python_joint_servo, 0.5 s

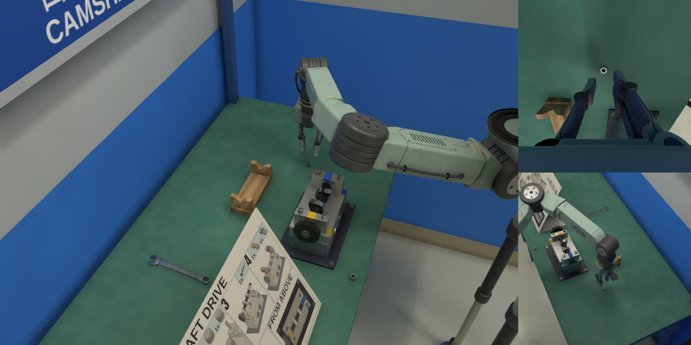R joints -36 109 95 103 72 82 21, 702 -133 79, -1 1 -100, -100 -7 1, 28. Torso joints 619. Base. Camera 418 909 945, 29 -68 -67, -93 -37 -3
arm.servo_j([-0.632, 1.901, 1.659, 1.804, 1.264, 1.427, 0.373])
arm.gripper.move(0.028)
torso.move(0.619)
base.move(0.000, 0.000, 0.000)

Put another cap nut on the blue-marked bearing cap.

arm.servo_j([-0.616, 1.883, 1.705, 1.808, 1.295, 1.375, 0.211])
